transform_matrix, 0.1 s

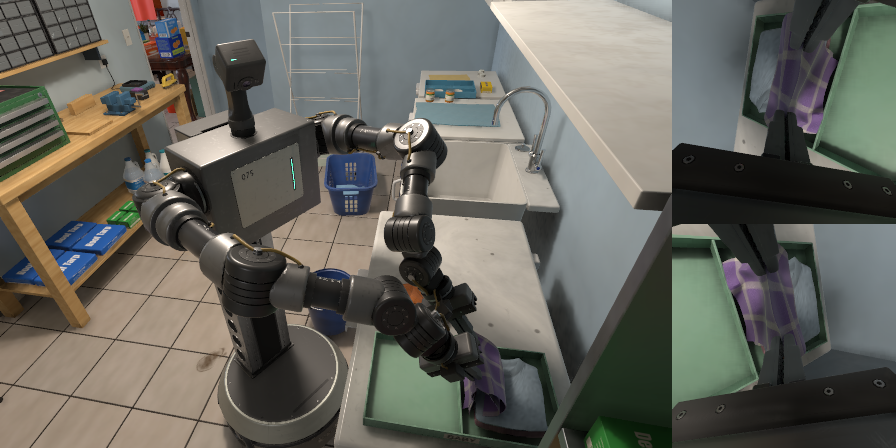R 750 -2 980, 39 49 -78, 67 43 60, 3. L 702 74 981, 61 14 -78, -67 -42 -61, 2. Base. Camera 902 -520 1713, -58 57 -58, 72 69 -4
right matrix: -0.626 0.675 0.391 0.750 0.763 0.426 0.487 -0.002 0.162 0.603 -0.781 0.980; gripper: 0.003
left matrix: 0.415 -0.674 0.611 0.702 -0.895 -0.423 0.142 0.074 0.163 -0.606 -0.779 0.981; gripper: 0.002
base: 0.000 0.000 0.000

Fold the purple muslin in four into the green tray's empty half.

right matrix: -0.624 0.682 0.381 0.735 0.763 0.426 0.487 -0.012 0.169 0.595 -0.786 0.977; gripper: 0.004
left matrix: 0.417 -0.680 0.603 0.687 -0.894 -0.427 0.138 0.064 0.164 -0.596 -0.786 0.977; gripper: 0.000
